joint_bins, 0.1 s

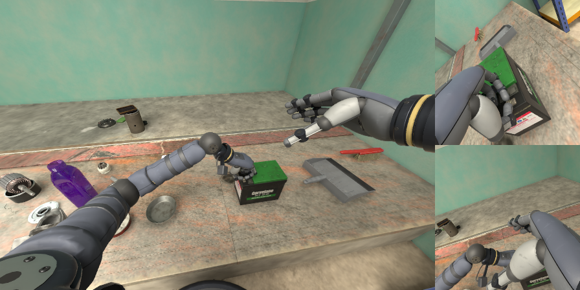R joints 76 36 -32 133 -113 85 -79, 423 -24 799, 9 82 -57, 99 -2 13, 96, tips 15 -12 123, 21 106 124, 4 106 125, -13 107 122, -28 104 102. L joints 50 33 -47 103 68 -69 -11, 537 54 470, 5 -11 -99, -46 88 -12, 0, tips 18 -36 106, 19 -55 106, 6 -44 64, -10 -41 57, -22 -41 52. Torso joints 214. Camera 132 28 939, 75 26 -61, 32 -95 0

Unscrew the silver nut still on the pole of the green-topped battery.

128 128 128 128 128 128 128 255 128 128 128 128 128 128 128 128 128 128 128 128 128 128 128 128 128 128 128 128 128 128 1 128 130 129 128 126 128 128 128 129 128 129 129 128 128 129 128
